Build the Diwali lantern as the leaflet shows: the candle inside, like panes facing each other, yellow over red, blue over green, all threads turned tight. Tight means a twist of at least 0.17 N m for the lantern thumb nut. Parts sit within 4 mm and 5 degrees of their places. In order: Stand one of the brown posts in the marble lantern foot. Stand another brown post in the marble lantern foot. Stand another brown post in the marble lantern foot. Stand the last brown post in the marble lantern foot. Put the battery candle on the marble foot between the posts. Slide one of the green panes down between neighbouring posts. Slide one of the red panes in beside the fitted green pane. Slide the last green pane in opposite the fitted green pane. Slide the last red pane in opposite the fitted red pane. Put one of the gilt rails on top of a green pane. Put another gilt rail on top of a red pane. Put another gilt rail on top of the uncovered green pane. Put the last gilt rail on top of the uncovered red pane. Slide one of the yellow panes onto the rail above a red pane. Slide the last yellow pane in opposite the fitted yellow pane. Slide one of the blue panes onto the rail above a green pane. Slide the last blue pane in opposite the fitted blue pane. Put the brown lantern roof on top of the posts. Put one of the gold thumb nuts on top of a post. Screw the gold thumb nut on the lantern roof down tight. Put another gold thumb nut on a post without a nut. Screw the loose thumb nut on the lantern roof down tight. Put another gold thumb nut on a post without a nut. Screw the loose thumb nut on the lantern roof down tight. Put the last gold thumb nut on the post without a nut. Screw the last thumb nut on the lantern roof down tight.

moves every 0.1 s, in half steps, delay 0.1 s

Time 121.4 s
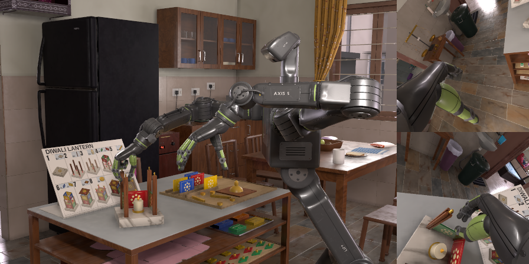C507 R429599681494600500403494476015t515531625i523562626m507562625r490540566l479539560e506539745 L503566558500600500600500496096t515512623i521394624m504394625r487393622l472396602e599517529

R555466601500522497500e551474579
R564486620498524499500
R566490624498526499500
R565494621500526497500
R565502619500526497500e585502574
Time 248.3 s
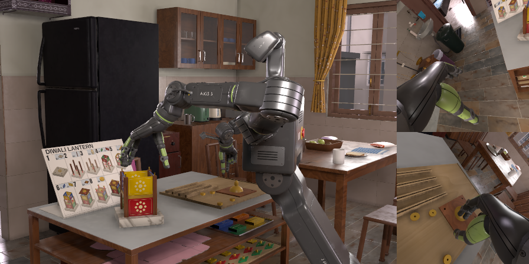C507 R532614775498600500530501596030t515524625i524569626m506570626r490540566l479539560e596542768 L464566566500600500595500469096t515512623i521394624m504394625r487393622l472396602e546518511

R566530582500554500500
R545534554500536500500
R520536524501516498500
R504522508
hold
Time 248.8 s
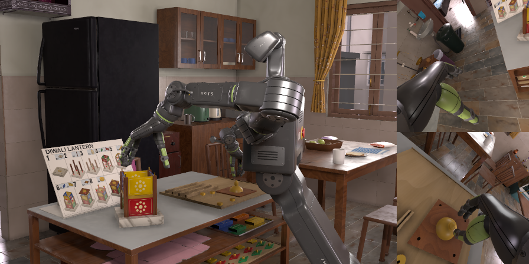C507 R547623793499600500565501576030t515524625i524569626m506570626r490540566l479539560e599542767 L464566566500600500595500469096t515512623i521394624m504394625r487393622l472396602e546518511

R498498499502500501500
hold
R501498498500500500500
R501500498
R498510499
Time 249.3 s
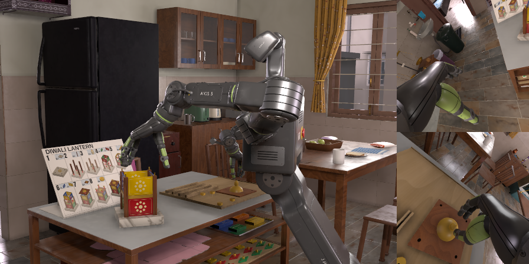C507 R547624793498600501565501576030t515524625i524569626m506570626r490540566l479539560e599543768 L464566566500600500595500469096t515512623i521394624m504394625r487393622l472396602e546518511

R497520498
R498526499
R498528499
R498526499
R500522500
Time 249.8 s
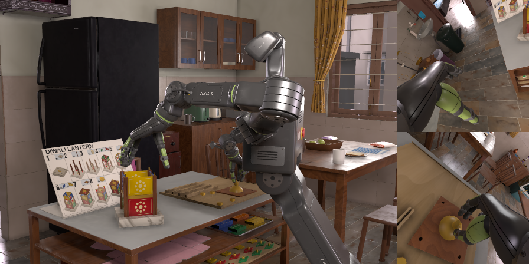C507 R546630793499600500565501576030t515524625i524569626m506570626r490540566l479539560e596543768 L464566566500600500595500469096t515512623i521394624m504394625r487393622l472396602e546518511

R500512500
hold
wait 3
R498498499
R497498498
hold
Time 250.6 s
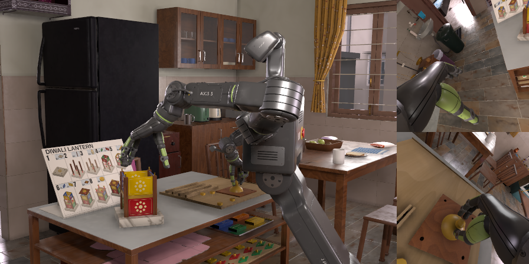C507 R546633793499600500565501576030t515524625i524569626m506570626r490540566l479539560e594544769 L464566566500600500595500469096t515512623i521394624m504394625r487393622l472396602e546518511

hold
hold
Rt500507500i500494500m500494500
hold
Ri500494500m500494500
Rt500506500i500494500m500494500
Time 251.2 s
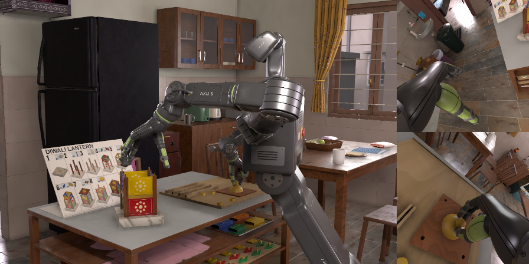C507 R546633793499600500565501576020t515529625i524564626m506565626r490540566l479539560e594544769 L464566566500600500595500469096t515512623i521394624m504394625r487393622l472396602e546518511

Rt500500499i500494500m500494500
Ri500493499m500494499
Rt500505499i499497499m500498499
Rt501513497i499497498m500498498r500500499l500500499
Rt502519495i499497498m500497498r500500497l500500497
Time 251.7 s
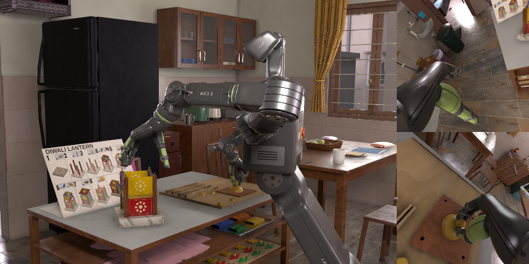C507 R546633793499600500565501576014t515529625i524558626m506559626r490540566l479539560e594544769 L464566566500600500595500469096t515512623i521394624m504394625r487393622l472396602e546518511

Rt502518495i499494498m500494497l501500497
R500488500t501515496i498492498m500492497r500500497
R500470500r500500497l501501497
R496444495500498500500
R488416489500492500500t501515495r500500497
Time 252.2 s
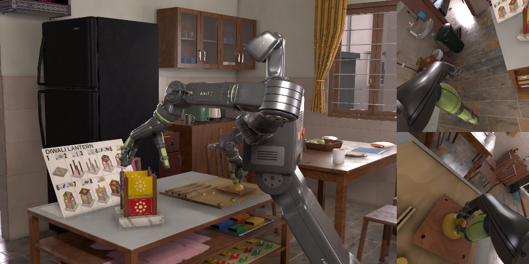C507 R546629793499600500565501576012t515533625i524560626m506561626r490540561l479539555e596543768 L464566566500600500595500469096t515512623i521394624m504394625r487393622l472396602e546518511

R471408472500480500500r500501497l500500498
R444420445500462500500
R424432425500448500500r500501498l500500498
R417438420501444498500
R415442419500444500500r499501498l500501499
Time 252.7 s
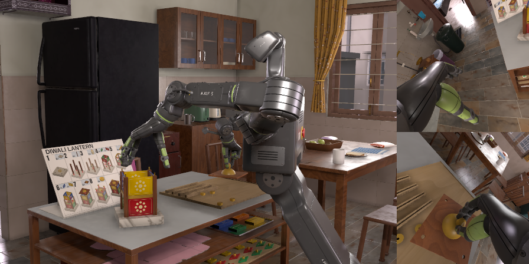C507 R533607780498600501538500593012t515533625i524560626m506561626r490541558l479540553e598542768 L464566566500600500595500469096t515512623i521394624m504394625r487393622l472396602e546518511

R415444419500444500500e445486512 Le500502500
R415446419500442500500e439478510
R415448419502442501500i499492497r500501499l500501499
R415454416500440500500
R415456416500440500500
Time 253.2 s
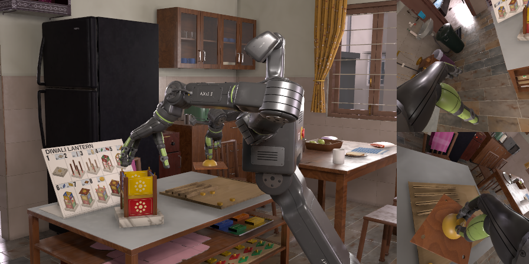C507 R510593757498600502484498599012t515533625i524559626m507561626r490542556l478541551e582538771 L464566566500600500595500469096t515512623i521394624m504394625r487393622l472396602e546518511

R413458415499440502500
R412460414499440502500e425468490
R412464414500438500500
R413468415500438500500
R412472414499438502500
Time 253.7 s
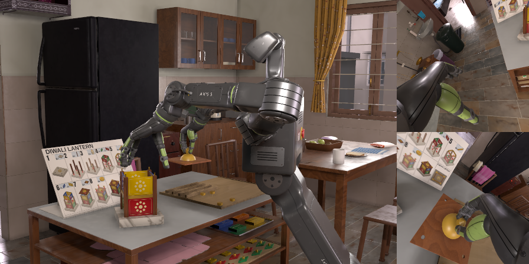C507 R486583734498600501433498574012t515533625i524559626m507561626r490543556l478542551e561530769 L463566566500600500595500469096t515512623i521394624m504394625r487393622l472396602e546519511

R409476414499438502500
R409480414499438502500e429484471
R410484413499438502500e430484467
R410488413499438502500e431494465
R410492413499436502500e429502458
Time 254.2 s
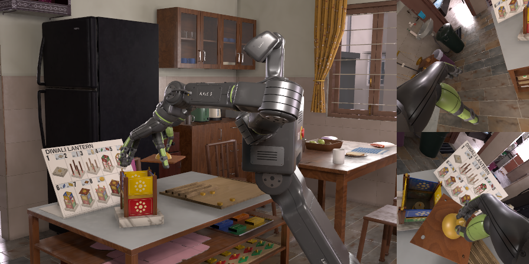C507 R462578709498600501403498524012t515533625i524559626m507561626r490543556l478542551e541526761 L463566566500600500595500469096t515512623i521394624m504394625r487393622l472396602e546518511

R412494417499438502500e430508454
R416498422499442502500e432514451
R435508440498456503500e446518459
R463524469498476503500e469518475
R489528492499490502500
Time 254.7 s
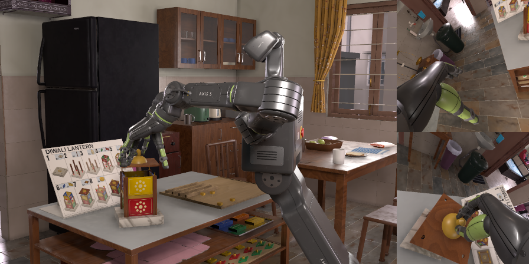C507 R440578688498600500403498474012t515533624i524559626m507561626r490543556l478542551e522528748 L463566566500600500595500469096t515512623i521394624m504394625r487393622l472396602e546518511

R500514503
hold
hold
hold
hold
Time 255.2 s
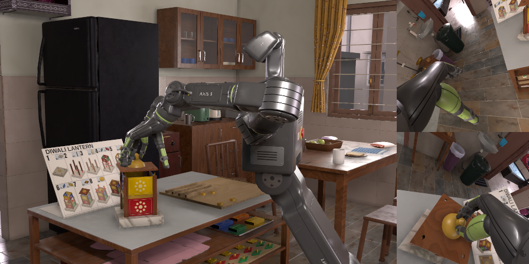C507 R440581688497600500404497472012t515533625i524559626m507561626r490543556l478542551e521530747 L463566566500600500595500469096t515512623i521394624m504394625r487393622l472396602e547518511

Rt502515496m499492496
R505498504
hold
hold
hold
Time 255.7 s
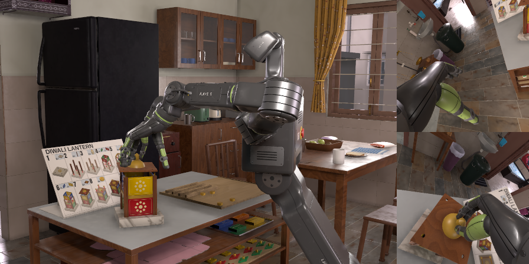C507 R440581688497600500404497472012t515533625i524559625m506560625r490543556l478542551e521530747 L463566566500600500595500469096t515512623i521394624m504394625r487393622l472396602e546518511

R505498504498498496500
R506500505497494493500
R505504504497496493500
R504508501498498496500
hold
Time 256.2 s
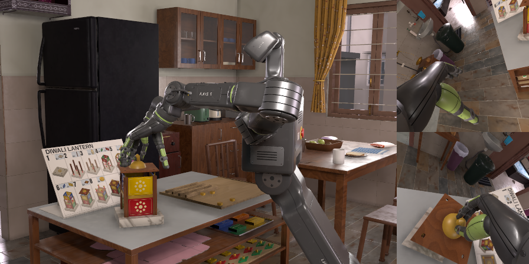C507 R440583689502600498405501469012t515533625i524559625m506560625r490543556l478542551e521530747 L463566566500600500595500469096t515512623i521394624m504394625r487393622l472396602e546518511

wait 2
R503498502
hold
R503502502500498500500
R503506502
R502508501
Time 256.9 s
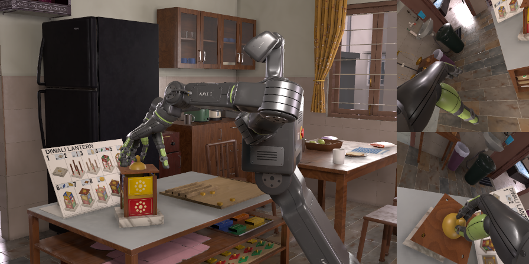C507 R441584689502600498405501469012t515533625i524559625m506560625r490543556l478542551e521531747 L463566566500600500595500469096t515512623i521394624m504394625r487393622l472396602e547518511

R502508501
R503506500
R504506501
R503508502
R503508502
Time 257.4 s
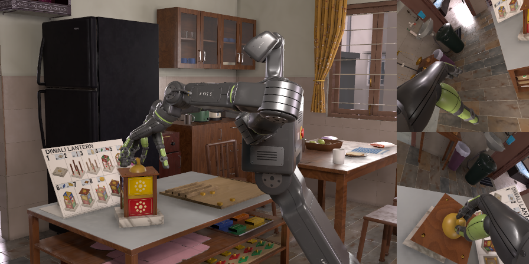C507 R441586688502600498405501468012t515533625i524559625m506560625r490543556l478542551e521533747 L463566566500600500595500469096t515512623i521394624m504394625r487393622l472396602e546518511

hold
R503498502
hold
R502498501
hold
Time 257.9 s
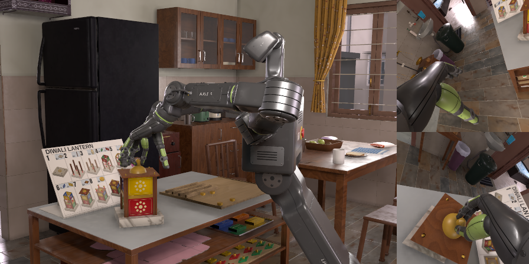C507 R441587689502600498405501468012t515533625i524559625m506560625r490543556l478542551e521533748 L463566566500600500595500469096t515512623i521394624m504394625r487393622l472396602e546518511

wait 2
Rt501511496i499495498m500495498
Rt500503499i500499499m500499499
R502496501t500499500i500501500m500501500
Rt500497500i500503500m500503500
Rt500494500i500505500m500505500
Rt500487500i499514500m500514500r500497503l500499501
Rt500490499i499511500m500510500r500498506l501498505
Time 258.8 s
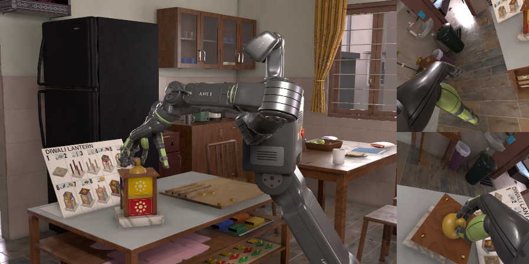C507 R440587689502600498405501468018t515529625i525562625m506563625r490543556l478542551e521533748 L463566566500600500595500469096t515512623i521394624m504394625r487393622l472396602e546518511

Rt500495499i499507500m500506500r500499505l500498504
Ri500501500r500500503
Rt500501500r500500502l501498503
Rr500500502l501499503
R504498501r500500502
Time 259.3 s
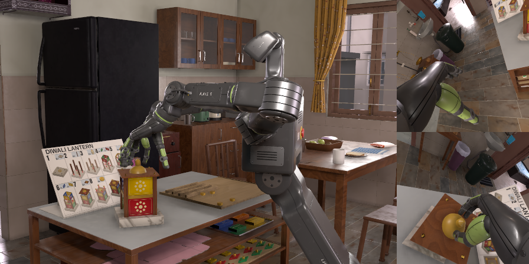C507 R440587689502600498405501468037t515521624i524573625m506573625r490540562l479538556e521533747 L463566566500600500595500469096t515512623i521394624m504394625r487393622l472396602e546518511

R504494501r500500502
R503476502r500500502l500500501
R510460507500498500500r500500502l500500501
R537460527500490500500r500500502
R569470545500480500500l500501501
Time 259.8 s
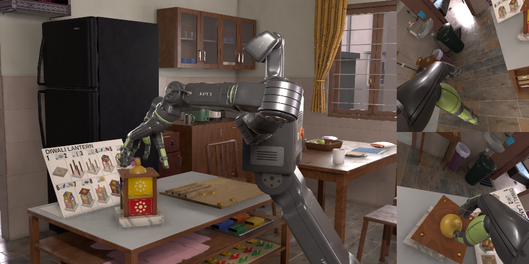C507 R442582690502600498406501467037t515521624i524573625m506573625r490540565l479538559e522531748 L463566566500600500595500469096t515512623i521394624m504394625r487393622l472396602e546518511

R593484560499472502500
R605500566499468502500
R610510570500466500500e608518559
R608516569500466500500e611518548
R607524567500468500500e615520539
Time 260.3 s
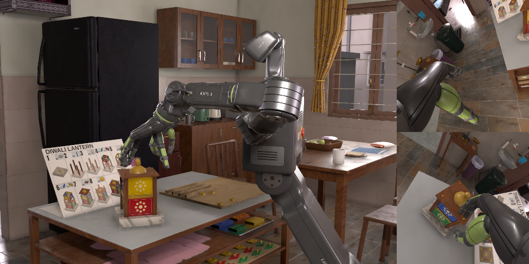C507 R468580707501600499418500443037t515521624i524573625m506573625r490540566l478539559e545534764 L463566566500600500595500469096t515512623i521394624m504394625r487393622l472396602e547518511

R607530567500468500500
R605534566498468499500
R604540565500468497500
R602546564501468498500
R600552563500468500500
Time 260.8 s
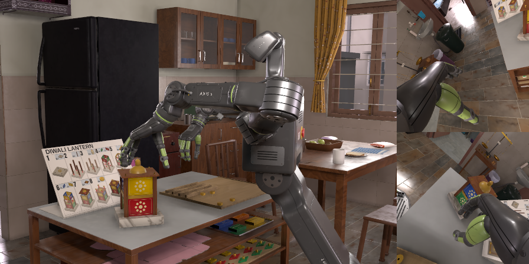C507 R495590724500600500438500421037t515521624i524573625m506573625r490540566l478539559e576540771 L464566566500600500595500469096t515512623i521394624m504394625r487393622l472396602e546518511

R599556562500468500500
R596558562500470500500
R594562561501472498500
R591566558501472498500
R588570556500472500500
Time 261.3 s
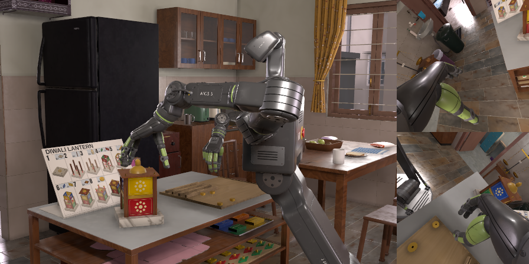C507 R521606741499600500462500407037t515521624i524573625m506573625r490540566l478539559e598541768 L464566566500600500595500469096t515512623i521394624m504394625r487393622l472396602e546518511

R581574551500474500500
R562582540500480500500
R540584527500486500500
R518570513
R506548505
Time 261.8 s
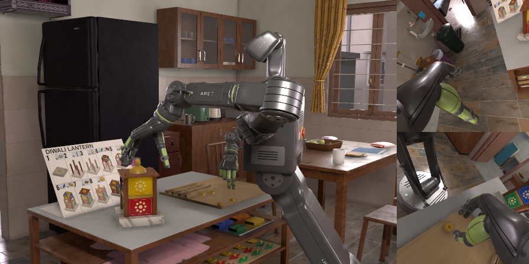C507 R538628752499600500480499402037t515521624i524573625m506573625r490540566l478539559e603541766 L464566566500600500595500469096t515512623i521394624m504394625r487393622l472396602e546518511

R500522500501498498500
hold
hold
hold
hold
hold
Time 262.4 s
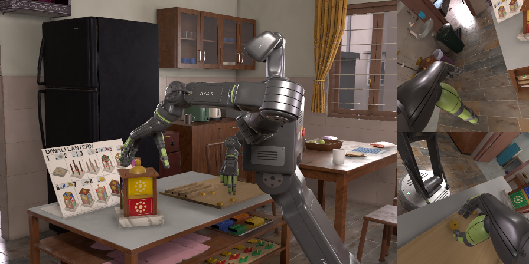C507 R538632752499600500481500402037t515521624i524573625m506573625r490540566l478539559e600542767 L464566566500600500595500469096t515512623i521394624m504394625r487393622l472396602e546518511

R497498498
hold
hold
R498502499
R498510499
R498520499
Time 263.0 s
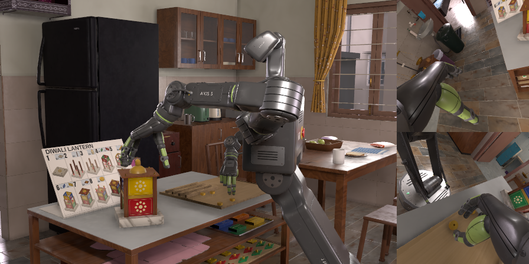C507 R538633752499600500481500402037t515521624i524573625m506573625r490540566l478539559e599542767 L464566566500600500595500469096t515512623i521394624m504394625r487393622l472396602e546518511

R498526499
R500528500
R500526500
R500522500
R500514500
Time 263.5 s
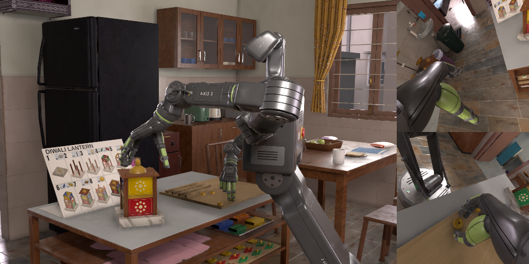C507 R538640752499600500481500402037t515521624i524573625m506573625r490540566l478539559e596544768 L464566566500600500595500469096t515512623i521394624m504394625r487393622l472396602e546518511

R500504500
hold
Rm501499500
Rt500504500i500495500m501495500
hold
Rt500505500i500495500m500495500
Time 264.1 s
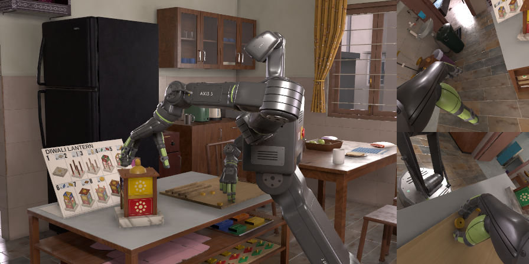C507 R538641752499600500481500402033t515522624i524570625m507570625r490540566l478539559e595545769 L464566566500600500595500469096t515512623i521394624m504394625r487393622l472396602e546518511

Rt500504500i500495500m500495500
Rt500504500i500495500m500495500
Rt500504500i500495500m500495500
Rt500505500i500495500m500495500
Rt500505500i500495500m500495500
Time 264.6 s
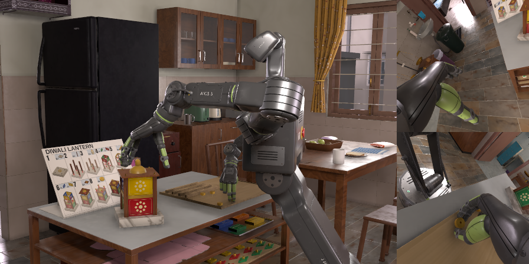C507 R538641752499600500481500402021t515526625i524563626m507563625r490540566l478539559e595545769 L464566566500600500595500469096t515512623i521394624m504394625r487393622l472396602e546518511

Rt500501500i500494500m500495500
Rt500505499i499498499m499499499
Rt500510497i499497498m499498498r500500498l501500498
Rt501515496i499496498m499496498r500500497
R500498500i499495498l501500497
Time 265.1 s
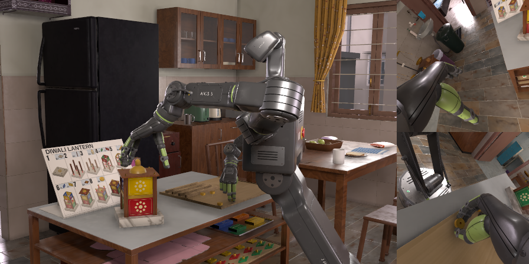C507 R538641752499600500481500402018t515528624i524561625m506561625r490540565l479539558e595545769 L464566566500600500595500469096t515512623i521394624m504394625r487393622l472396602e546518511

R498480499t501512497i499493498m500494498r500500497
R494460498r500500497l501500498
R469440492500494500500r500500497l500500498
R440428484500486500500
R415422478500480500500r500500497l500500498
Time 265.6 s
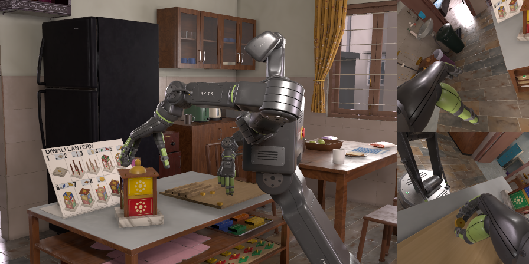C507 R533631751499600500484500401017t515529624i524561625m506561625r490540561l479539555e597544768 L464566566500600500595500469096t515512623i521394624m504394625r487393622l472396602e546518511

R403420474500478500500e428502514
R400418475500478500500r500501497l500501498e415494512
R400418475500478500500
R403420474498478499500
R403418474498478499500r499501499l500501499
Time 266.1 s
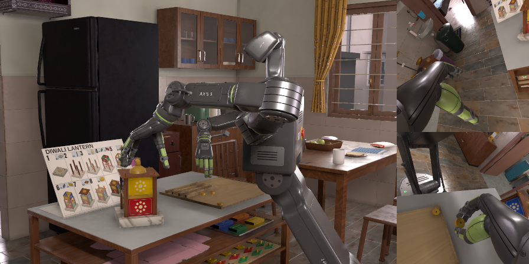C507 R507609744499600500505500400017t515529624i524561625m506561625r490541557l479540552e577543771 L463566566500600500595500469096t515512623i521394624m504394625r487393622l472396602e546518511

R403418474500476500500
R403420474502478501500e393474474
R407422475500480500500r500501499l500501499e396470467
R416428476500480500500e403472460
R437444481499484502500e423478464
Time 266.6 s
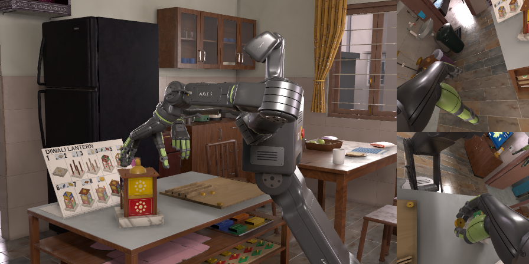C507 R481588737500600499525499403017t515529624i524561625m506561625r490542556l478542551e548538765 L463566566500600500595500469096t515512623i521394624m504394625r487393622l472396602e546518511

R459464488502490501500
R482482494502496501500
R498494499500498500500
R503498502
hold
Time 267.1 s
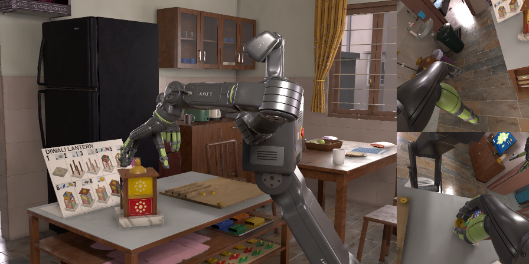C507 R474581734500600499532499405017t515529624i524561625m506561625r490542556l478542551e536534759 L463566566500600500595500469096t515512623i521394624m504394625r487393622l472396602e547518511

B500501500
B503508500
B508520500
B514533500
B518544500
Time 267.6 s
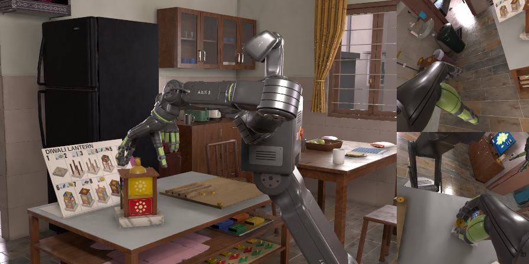C507 R471581731499600498532499405017t515529624i524561625m506561625r490542556l478542551e533535756 L461565563500600499595500468096t515512623i521394624m504394625r487393622l472396602e544518508

B520549500
B520549500
B518544500
B514534500
B509521500
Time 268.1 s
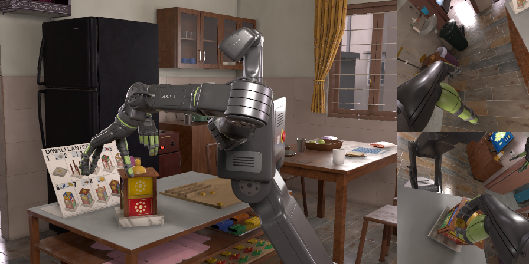C507 R451581708500600499532499405017t515529624i524561625m506561625r490542556l478542551e515535736 L441567540501600500595500469096t515512623i521394624m504394625r487393622l472396602e526518488

hold
R509498509499500502500
hold
hold
hold
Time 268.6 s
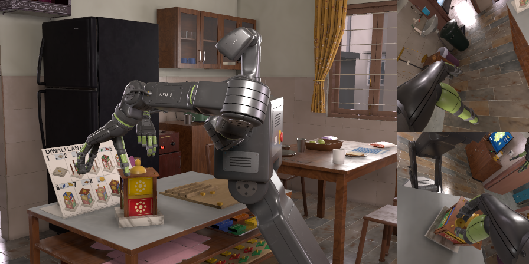C507 R451581708499600498532499405017t515529624i524561625m506561625r490542556l478542551e513535732 L440565539500600500595500468096t515512623i521394624m504394625r487393622l472396602e523518484

R496498492
hold
hold
hold
hold
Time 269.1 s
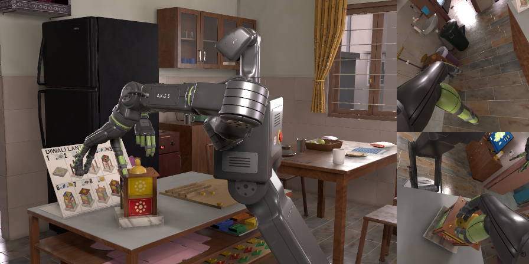C507 R449581706499600499532499405017t515529624i524561625m506561625r490542556l478542551e512535732 L439566538500600500595500469096t515512623i521394624m504394625r487393622l472396602e523518484

R503512500
R502526497
R502532497
R504530498
R504530498
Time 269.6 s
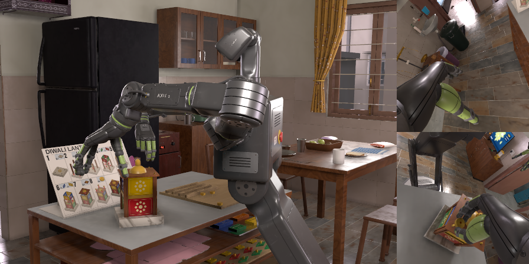C507 R450587706500600499532499405017t515529624i524561625m506561625r490542556l478542551e512537732 L439566538500600500595500469096t515512623i521394624m504394625r487393622l472396602e523518484

R503524500
R503514500
hold
hold
hold
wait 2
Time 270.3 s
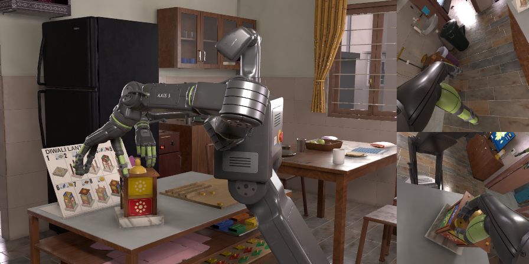C507 R450592706499600499532499405017t515529624i524561625m506561625r490542556l478542551e512540732 L439566538500600500595500469096t515512623i521394624m504394625r487393622l472396602e523518484

R504498501
hold
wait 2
R501498498501500498500
R500500497
R500504497
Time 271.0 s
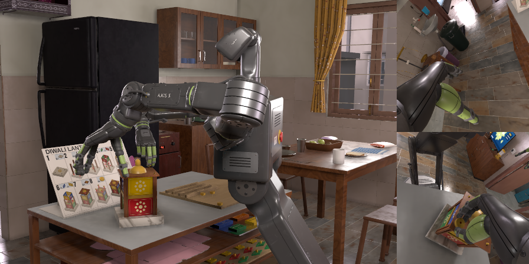C507 R450592706500600499532499405017t515529624i524561625m506561625r490542556l478542551e512540732 L439566538500600500595500469096t515512623i521394624m504394625r487393622l472396602e523518484

R500508500
R502508501
R503498500
hold
R502498501
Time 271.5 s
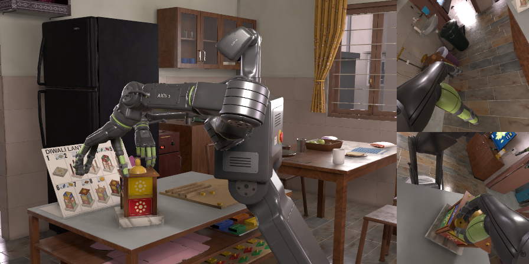C507 R450592705500600499532499405017t515529624i524561625m506560625r490542556l478542551e511540732 L440566538500600500595500469096t515512623i521394624m504394625r487393622l472396602e523518484

hold
hold
hold
hold
R502496501
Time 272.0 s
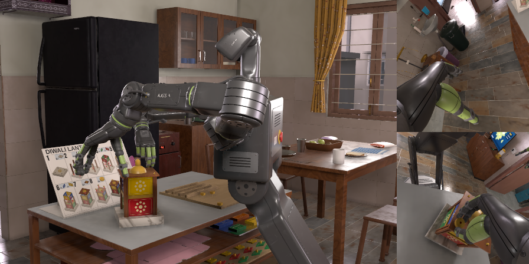C507 R450592705500600499532499405017t515529624i524561625m506560625r490542556l478542551e511540732 L439566538500600500595500469096t515512623i521394624m504394625r487393622l472396602e523518484

R503492500
hold
hold
hold
R502500501
R502502501
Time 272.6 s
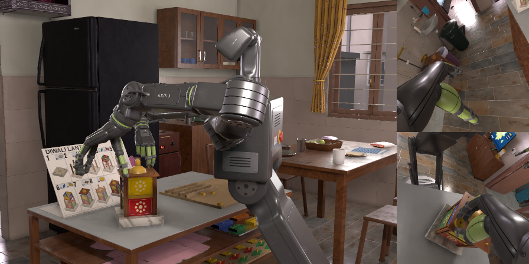C507 R450592705500600499532499405017t515529624i524561625m506560625r490542556l478542551e512540732 L439566538500600500595500469096t515512623i521394624m504394625r487393622l472396602e523518484

R502506501
R502508501
R502508501
R503508500
R503498500
